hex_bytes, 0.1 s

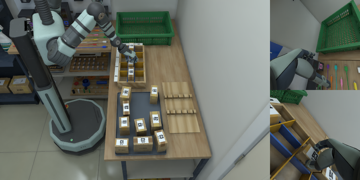R -29 989 1095, -2 100 0, 100 2 -1, 33, tips 14 16 104, 20 62 105, 5 62 105, -9 36 47. L -294 816 1527, 1 100 0, -67 1 -74, 81, tips 13 10 103, 18 -89 104, 3 -89 105, -11 -90 102. Base. Camera 1098, 0 77 64, 100 0 0

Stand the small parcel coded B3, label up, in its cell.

7FC7FC847800800800C618008008008008008008008008008008008008067FD801800800800000800800800800800800800800800800800800800800800
